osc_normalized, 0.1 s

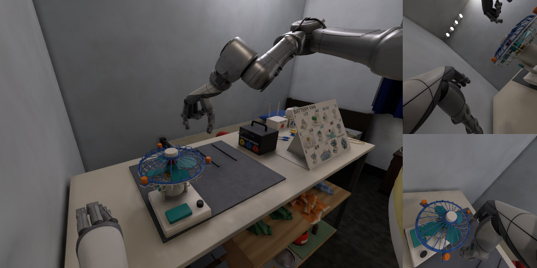R 573 -87 298, 1 1 -100, 98 21 1, 39, tips 12 13 134, 16 89 135, 7 47 80, -11 44 71. L 544 256 157, 81 -3 -59, -56 29 -78, 104, tips 9 10 133, 25 -112 135, 7 -113 135, -11 -113 131. Base. Camera 210 315 507, 60 -70 -39, -76 -65 -1

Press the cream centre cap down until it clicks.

[-0.027, -0.039, 0.003, 0.000, 0.000, 0.000, 0.26, 0.000, 0.000, 0.000, 0.000, 0.000, 0.000, 0.000, 0.000, 0.000, 0.000, 0.000, 0.000, 0.000, 0.000, 0.000, 0.000, 0.000, 0.000, -1.00, 0.000, 0.000, 0.000, 0.000, 0.000, 0.000, 0.000, 0.000, 0.000, 0.000, 0.000, 0.000, 0.000, 0.000, 0.000]
